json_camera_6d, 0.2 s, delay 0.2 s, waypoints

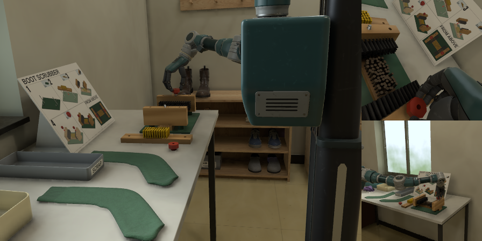R -22 -143 1532, 4 96 27, -93 13 -33, 28, tips 15 24 124, 21 69 125, 4 66 125, -12 62 121, -27 63 109. Base. Camera 1176, -5 -96 -27
{"arm": {"position": [-0.022, -0.143, 1.532], "rotation": [0.356, 0.241, -0.903, -0.933, 0.133, -0.333], "gripper": 0.028, "thumb": [0.015, 0.024, 0.124], "index": [0.021, 0.069, 0.125], "middle": [0.004, 0.066, 0.125], "ring": [-0.012, 0.062, 0.121], "little": [-0.027, 0.063, 0.109]}, "base": [0.000, 0.000, 0.000]}

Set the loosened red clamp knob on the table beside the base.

{"arm": {"position": [-0.021, -0.146, 1.531], "rotation": [0.344, 0.240, -0.908, -0.938, 0.136, -0.320], "gripper": 0.013, "thumb": [0.016, 0.038, 0.121], "index": [0.021, 0.057, 0.123], "middle": [0.004, 0.061, 0.124], "ring": [-0.012, 0.062, 0.121], "little": [-0.027, 0.064, 0.109]}, "base": [0.000, 0.000, 0.000]}
